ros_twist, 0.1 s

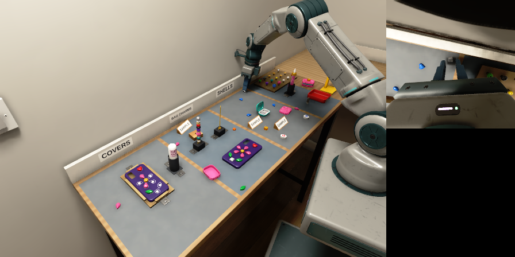R 577 -398 30, 11 1 -99, 5 -100 -1, 24. Base. Camera 205 657 611, 44 -66 -61, -85 -53 -4

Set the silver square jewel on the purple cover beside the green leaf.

twist: {linear: {x: -0.003, y: 0.000, z: -0.034}, angular: {x: 0.00, y: 0.00, z: 0.00}}
gripper: {position: 0.024}
cmd_vel: {linear: {x: 0.000, y: 0.000}, angular: {z: 0.00}}
